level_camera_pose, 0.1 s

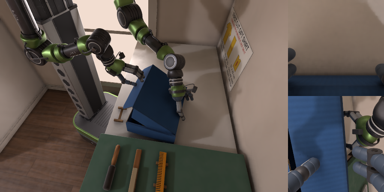R -39 525 537, 79 59 -15, 56 -80 -20, 43, tips 0 -30 145, 12 30 147, -12 30 147. L 198 653 477, 45 88 -15, -40 4 -92, 107, tips 0 63 146, 12 -62 147, -12 -62 147. Base. Camera 730, -1 76 65, 100 2 0
R490631384579559485556420480043t500500500i500500500m500500500 L549663369545588485460504408107t500500500i500500500m500500500 B500500500

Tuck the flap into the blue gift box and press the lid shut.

R492634384578561486558421479047t500497501 L549663369545588485460504408111t500502500i500498500m500498500
